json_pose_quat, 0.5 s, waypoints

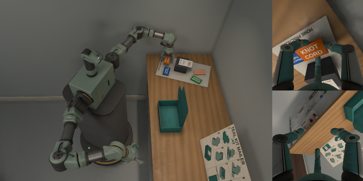R 495 -295 1062, 33 33 -88, 62 63 47, 81, tips 0 -49 146, 42 24 147, -42 24 147. L 322 691 902, 0 0 -100, -19 98 0, 51, tips 0 29 145, 32 -16 146, -31 -17 146. Base. Camera 678 -665 2356, -26 51 -82, 89 45 0
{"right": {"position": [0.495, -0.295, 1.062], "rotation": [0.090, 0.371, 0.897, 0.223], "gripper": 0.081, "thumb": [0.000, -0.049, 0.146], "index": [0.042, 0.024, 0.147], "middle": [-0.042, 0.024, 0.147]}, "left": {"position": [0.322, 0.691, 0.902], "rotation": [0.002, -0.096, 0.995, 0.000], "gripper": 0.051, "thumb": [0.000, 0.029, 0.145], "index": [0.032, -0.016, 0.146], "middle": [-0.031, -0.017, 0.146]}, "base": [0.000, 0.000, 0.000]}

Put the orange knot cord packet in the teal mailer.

{"right": {"position": [0.494, -0.295, 1.062], "gripper": 0.082, "thumb": [0.000, -0.050, 0.147], "index": [0.042, 0.024, 0.146], "middle": [-0.042, 0.025, 0.146]}, "left": {"position": [0.321, 0.690, 0.949], "rotation": [0.001, -0.092, 0.996, -0.001], "gripper": 0.037, "thumb": [0.000, 0.026, 0.143], "index": [0.006, -0.013, 0.137], "middle": [-0.005, -0.012, 0.137]}, "base": [0.000, 0.000, -0.001]}
